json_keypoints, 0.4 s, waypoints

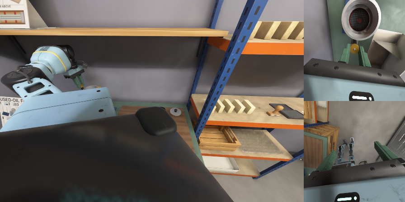R 431 -259 483, 0 -1 -100, 0 -100 1, 110. L -84 836 260, 0 1 -100, -59 -81 0, 24. Base. Head 64 38. Camera 85 78 598, 34 71 -62, 90 -44 0
{"right": {"points": [430.8, -258.2, 603.3, 430.9, -193.9, 482.9, 431.3, -323.9, 483.6]}, "left": {"points": [-83.7, 835.1, 380.1, -96.7, 817.8, 260.0, -70.6, 853.7, 260.2]}, "base": [0.0, 0.0, 0.000], "head": [1.118, 0.664]}

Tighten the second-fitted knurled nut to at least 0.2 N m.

{"right": {"points": [431.3, -258.9, 603.4, 431.3, -193.9, 483.4, 431.3, -323.9, 483.4]}, "left": {"points": [-82.9, 835.7, 380.2, -93.8, 835.3, 260.3, -73.5, 836.4, 260.2]}, "base": [-0.2, 0.0, 0.000], "head": [1.116, 0.664]}
